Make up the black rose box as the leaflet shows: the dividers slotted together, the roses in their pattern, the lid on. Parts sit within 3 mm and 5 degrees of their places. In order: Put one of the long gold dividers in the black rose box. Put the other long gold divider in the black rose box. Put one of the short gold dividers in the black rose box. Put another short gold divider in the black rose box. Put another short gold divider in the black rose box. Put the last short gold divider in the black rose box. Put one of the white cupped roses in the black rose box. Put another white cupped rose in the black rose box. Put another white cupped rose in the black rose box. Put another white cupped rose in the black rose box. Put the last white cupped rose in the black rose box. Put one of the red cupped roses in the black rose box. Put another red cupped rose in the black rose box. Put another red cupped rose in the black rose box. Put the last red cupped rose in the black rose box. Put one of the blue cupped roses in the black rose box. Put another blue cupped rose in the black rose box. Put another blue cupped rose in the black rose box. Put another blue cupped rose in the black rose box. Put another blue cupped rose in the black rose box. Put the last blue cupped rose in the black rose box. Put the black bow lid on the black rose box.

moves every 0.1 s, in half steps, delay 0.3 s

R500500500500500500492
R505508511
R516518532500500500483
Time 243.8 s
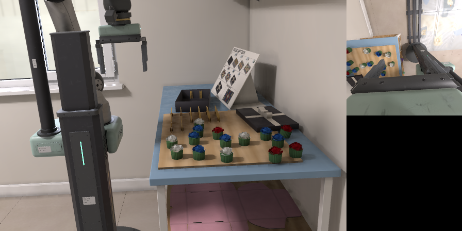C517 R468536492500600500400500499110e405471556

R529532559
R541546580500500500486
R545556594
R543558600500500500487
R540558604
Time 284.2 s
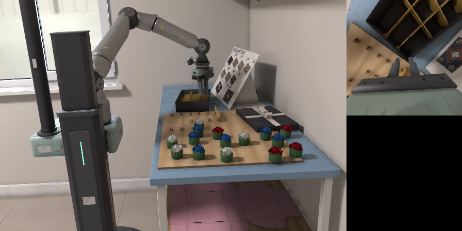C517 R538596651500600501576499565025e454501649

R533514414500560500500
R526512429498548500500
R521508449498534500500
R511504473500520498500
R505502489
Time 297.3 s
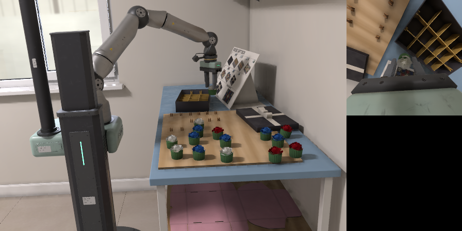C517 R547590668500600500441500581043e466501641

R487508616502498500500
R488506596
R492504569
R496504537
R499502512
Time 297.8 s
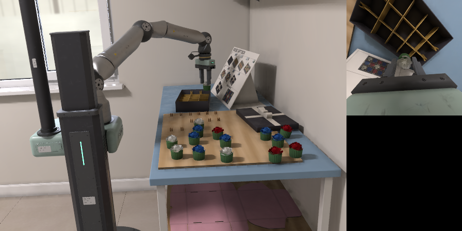C517 R543592701500600500440500580043e468518653

hold
R502500500
hold
hold
R500518500
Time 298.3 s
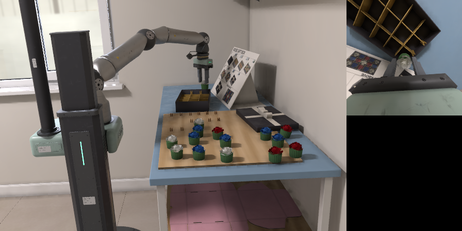C517 R542592711500600500440500580043e471526655

R502538498
R500552498
R500552500e497520512
R500538502
R500518500500500500503
hold
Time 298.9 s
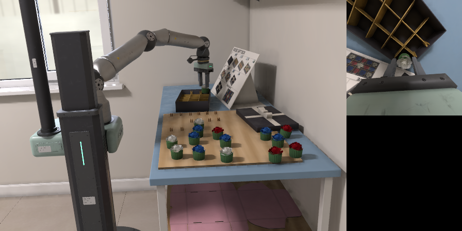C517 R542599711500600500440500580043e471527656

hold
hold
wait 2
R500476500
R499450492500502500500
R493442454500510500500
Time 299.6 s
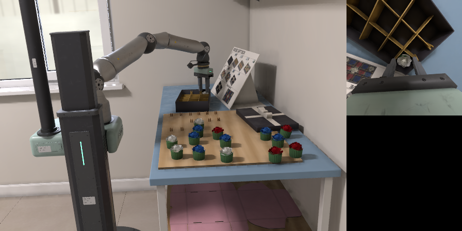C517 R542604711500600500440500580046e470530657

R485452415500520500503
R478472390500526500500
R475492380498528500500
R476502374498528500500e460428466
R476502374500528500503e466438464
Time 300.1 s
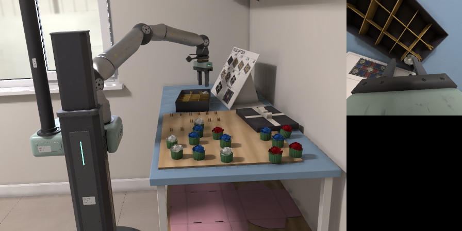C517 R540594701500600501446500584049e465516654

R476502374500528500500
R476502374498530500500
R476502374498530502500
R476504374498528502500
R478504374498528500500
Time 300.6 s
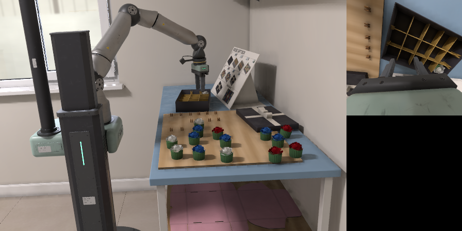C517 R533593667501600501470499595052e455496643

R476504374498528500503
R476502374500528500500e496474460
R478502376500528500500
R476504376498530500500
R476504374498530500500
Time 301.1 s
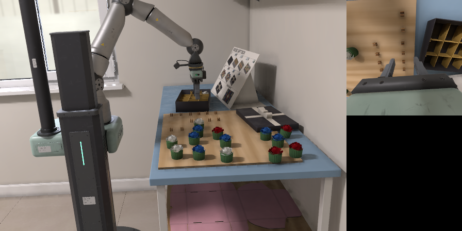C517 R527594632500600500498500600055e452485630

R476504374500528500500
R476504374500528502503
R476506374498528502500
R476506376498528500500
R476504376500528500500
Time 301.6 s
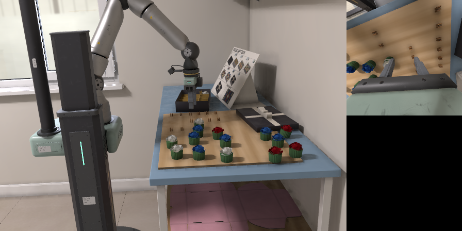C517 R520595598501600501525499597055e453479618

R476504376500528500500e536508464
R478506374498530500500
R478506376498530500500
R476506374500528500500
R476506376500528500500
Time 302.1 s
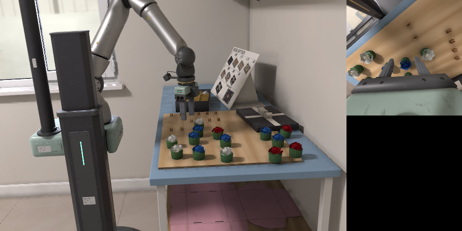C517 R513597563500600501550499587058e460479607

R476506376498528500500
R477506382498526500500
R481506401498522500500
R486504429500516500500
R492502461500510500500
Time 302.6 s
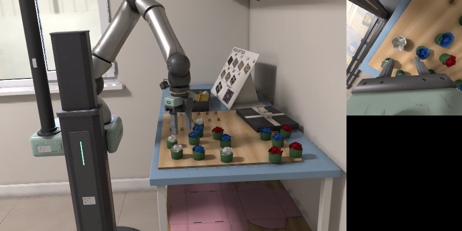C517 R507598529500600500572500570058e473484591

hold
hold
R502500500
hold
hold
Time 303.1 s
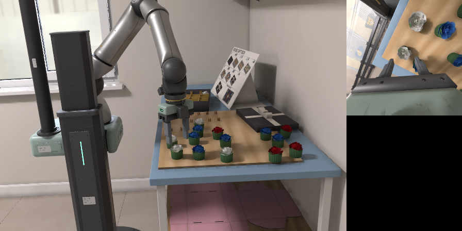C517 R504599512500600501580500559058e479488582

R500514500
R500530500
R500534500
R500528500e516514496
R500516500e510510501
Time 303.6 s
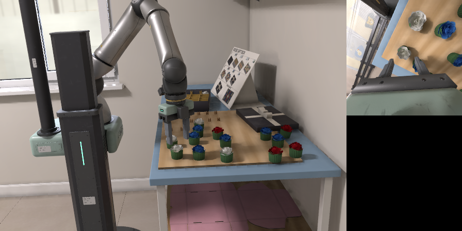C517 R504600512500600500580500560058e479489581

hold
hold
R500500500500500500483
hold
hold
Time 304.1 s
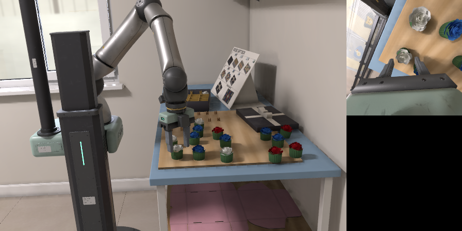C517 R504606512500600500580500560058e483492580

hold
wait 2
R500474500
R500444504
R501420526
R504416552
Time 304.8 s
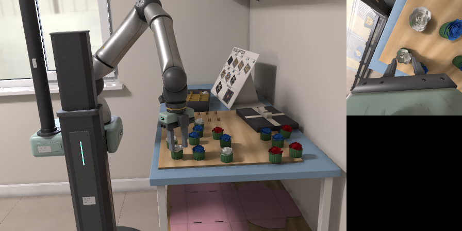C517 R504606512500600500580500560042e483492580

R506442588
R509478616e444470575
R510496630e446478576
R509500632
R509500632
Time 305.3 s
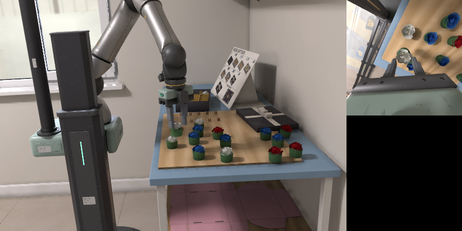C517 R505588523500600500580500560042e469482591

R511500632
R510500630
R511500632e452500556
R509500632e456504557
R509502632e460508555
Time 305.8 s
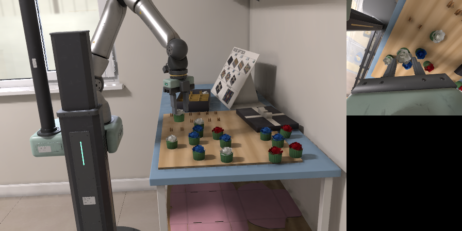C517 R507588559500600500580500559042e453476610

R510502630e464512552
R511502632e468516552
R510502630e471518551
R508502630e473522551
R509502632
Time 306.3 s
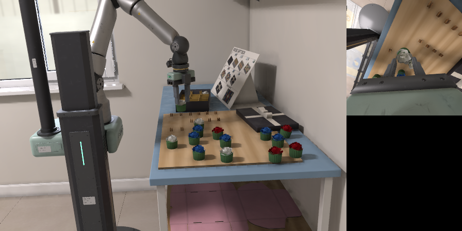C517 R510588596500600500580500559042e441478625

R510504630
R510504630
R510504630
R511504632e492542551
R511504632e494546551
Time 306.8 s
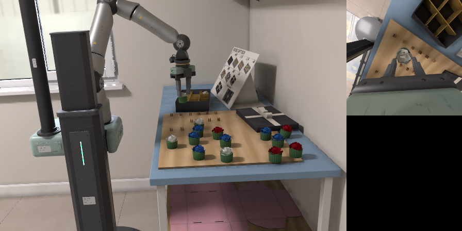C517 R513589632500600500580500560042e435485640

R510506630e499548548
R510506630502498500500
R510506630
R510506630
R512506629
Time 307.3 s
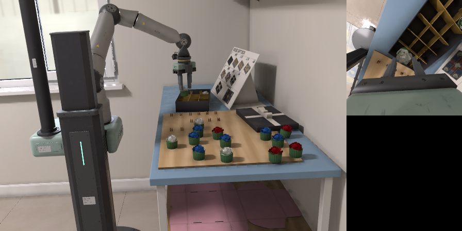C517 R515590668500600499580501560042e433497654

R512506625e530568537
R509506602
R508504574
R506500540
R504500514
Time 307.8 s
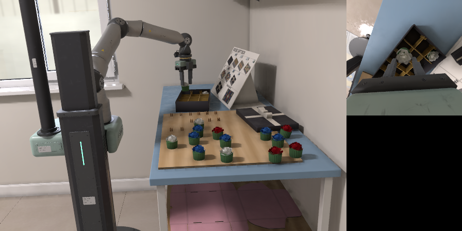C517 R518591704499600500580501560042e439513665

hold
hold
hold
R502518500
R502538500
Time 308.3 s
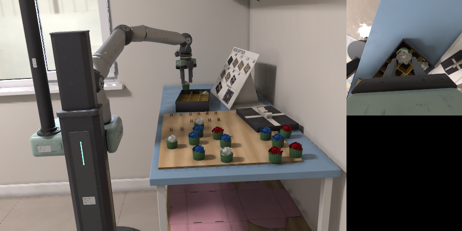C517 R519592714500600500580500560042e443520667

R502552500
R502552500
R500538500
R500518500500500498503
hold
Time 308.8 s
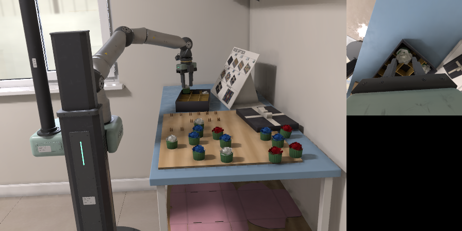C517 R519599714500600500580500560042e443522668

R500502500500500500500
hold
hold
hold
hold
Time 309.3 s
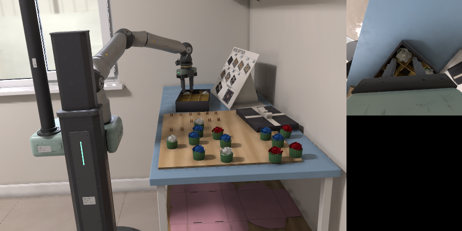C517 R519605714500600500580500560045e443524669

hold
R500474498
R501450492500498500503
R503444455500494500500
R505454415500488500505e477442476
R506472389500486500500
R507494379498484500500
R508504372498482500500
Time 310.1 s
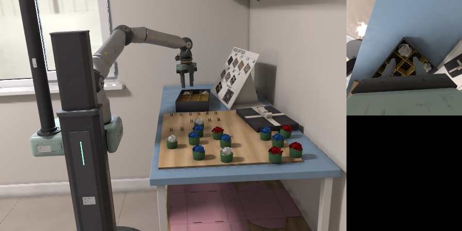C517 R519596710500600500579500562048e442518666

R508504370500482500504
R508504370498482500500e506456461
R506504373498484500500e510462463
R506506375498484500500e518462460
R508506372498482500500e523464457
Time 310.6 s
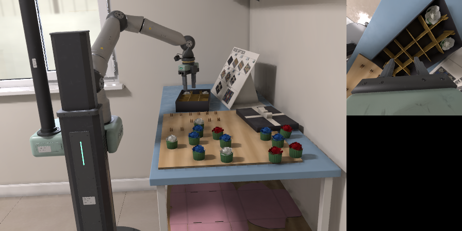C517 R521594677500600501568499573054e439502656

R508508372498482500500e527470455
R506506375500484500503e531474452
R506506375500484500500
R508508374498482500500
R508508372498482500500
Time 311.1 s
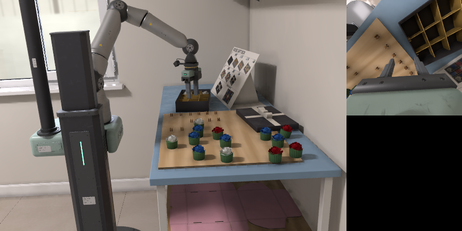C517 R523595642500600500555500584054e444492644

R506508375500484500500
R506510377500484500500
R507510383498484500500e545498455
R505508403498486500500e538502466
R504506427500490500500
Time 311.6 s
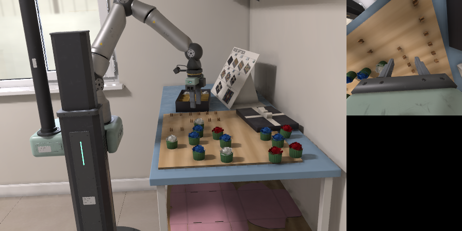C517 R525597607500600501540499592057e455486629

R502502460
R500500486
R500500498498500500500
hold
hold
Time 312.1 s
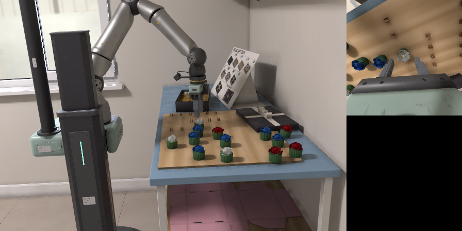C517 R526599584500600501530499595057e464485619

hold
R500514500
R500528500
R500534502
R500528502
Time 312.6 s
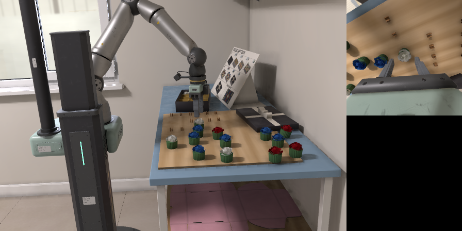C517 R526600584500600500530500595057e464485620

R500516500
hold
hold
R500500500500500500483
hold
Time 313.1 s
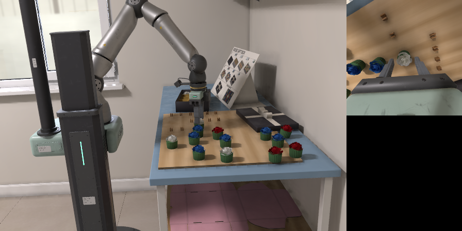C517 R526606584500600500530500595057e468488620

hold
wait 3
R500476500
R500450502
R500424516
R500416536
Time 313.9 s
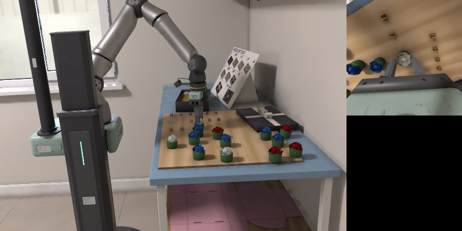C517 R526606584500600500530500595043e468488620

R500438572e446482522
R502472604e458500539
R501492623e467510546
R501498623e473512545
R501502623e477516545
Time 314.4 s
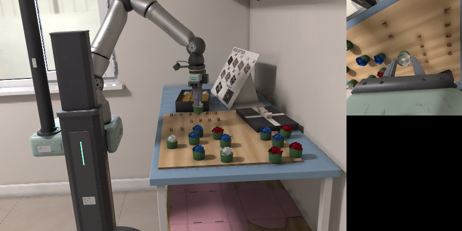C517 R526589592500600500530500595043e455481621

R501504623e479520547
R499502621502498500500e483524546
R501504621
R501506623
R501508621500500500500
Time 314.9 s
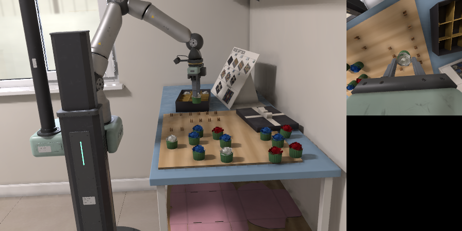C517 R526588626500600499530501595043e448485634

R501508621
R501508621
R501510619
R500510611e503548544
R500510593
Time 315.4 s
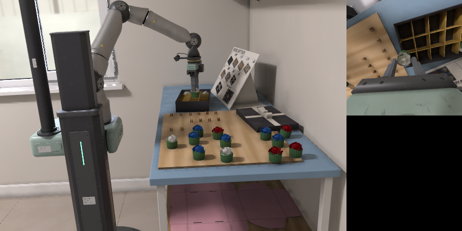C517 R527589659500600500530500595043e445494647

R500508568
R502504536
R501500512
R500500502
hold
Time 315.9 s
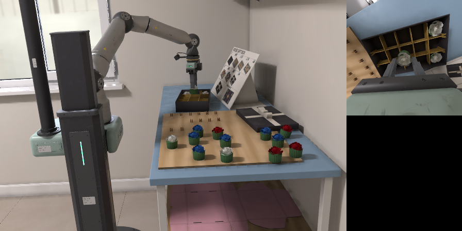C517 R527592686500600499530501596043e446506657

hold
hold
R500524498
R500548500
R502562500
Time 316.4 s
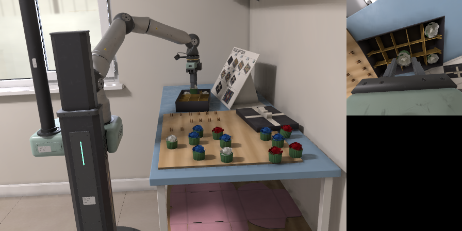C517 R527592688500600500530500596043e446506657

R502560498
R500542500
R498520502500498500503
hold
hold
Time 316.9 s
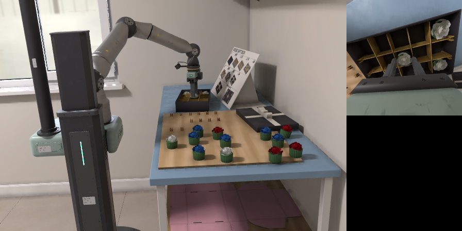C517 R527605688500600500530500595043e448511660

hold
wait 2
R500476498
R501452492500502500500
R503442457500506500500e488464479
R507450419500508500503e489454469
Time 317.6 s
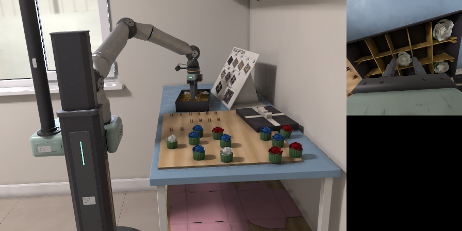C517 R527607688500600500529500596046e449512660

R508470392500510500500e496454464
R511490380500512500500e504460463
R510498374500512500500e512466462
R510500374500512500504
R510500376498512500500
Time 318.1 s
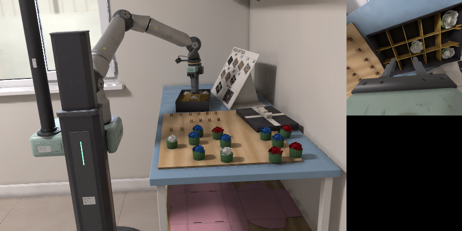C517 R528595672500600500534500594049e446502653

R510500376498512500500
R510500374500514500500
R510502376500514500500e530486464
R510502376498512500500e535492468
R508502376498512500503e538494464
